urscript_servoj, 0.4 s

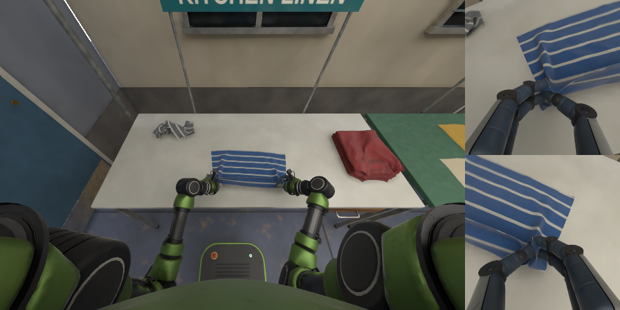R joints 27 -12 116 45 -101 34, 481 -279 854, 67 6 -74, 33 -91 23, 0, tips 0 -17 142, 12 -5 144, -12 -4 144. L joints -10 -16 120 36 -78 61, 480 97 860, 67 -5 -74, -34 -91 -23, 0, tips 0 7 143, 12 -2 145, -12 -1 146. Torso joints 625. Base. Head 0 55. Camera 110 0 1620, 57 0 -82, 0 -100 0
servoj([0.4641, -0.2032, 2.0159, 0.7911, -1.7552, 0.5948]) # right
rq_move(255) # right
set_thumb([0.000, -0.017, 0.142]) # right
set_index([0.012, -0.005, 0.144]) # right
set_middle([-0.012, -0.004, 0.144]) # right
servoj([-0.1704, -0.2777, 2.0975, 0.6217, -1.3584, 1.0663]) # left
rq_move(255) # left
set_thumb([0.000, 0.007, 0.143]) # left
set_index([0.012, -0.002, 0.145]) # left
set_middle([-0.012, -0.001, 0.146]) # left
set_torso([0.625])
set_base([0.000, 0.000, 0.0000])
set_head([-0.0001, 0.9593])

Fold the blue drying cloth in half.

servoj([0.4643, -0.2030, 2.0158, 0.7902, -1.7562, 0.5944]) # right
set_thumb([0.000, 0.006, 0.130]) # right
set_index([0.012, -0.023, 0.131]) # right
set_middle([-0.012, -0.022, 0.132]) # right
servoj([-0.1701, -0.2779, 2.0976, 0.6216, -1.3591, 1.0671]) # left
set_thumb([0.000, -0.019, 0.127]) # left
set_index([0.012, 0.020, 0.132]) # left
set_middle([-0.012, 0.022, 0.132]) # left
set_base([-0.001, 0.000, 0.0000])
set_head([-0.0007, 0.9569])
